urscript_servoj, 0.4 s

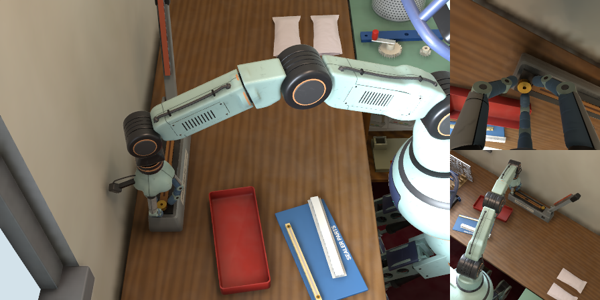R joints -18 46 50 -3 73 111, 607 198 91, 0 0 -100, -5 -100 0, 31, tips 0 -23 147, 20 12 147, -20 12 147. Torso joints 165. Base. Camera 287 1017 1317, 12 -62 -77, -99 -9 -8
servoj([-0.3116, 0.8003, 0.8803, -0.0590, 1.2755, 1.9433])
rq_move(200)
set_thumb([0.000, -0.023, 0.147])
set_index([0.020, 0.012, 0.147])
set_middle([-0.020, 0.012, 0.147])
set_torso([0.165])
set_base([0.000, 0.000, 0.0000])

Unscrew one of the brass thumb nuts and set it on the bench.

servoj([-0.3124, 0.7970, 0.8870, -0.0590, 1.2723, 1.8988])
rq_move(224)
set_thumb([0.000, -0.017, 0.147])
set_index([0.013, 0.008, 0.146])
set_middle([-0.014, 0.008, 0.147])
set_base([0.000, 0.000, -0.0001])
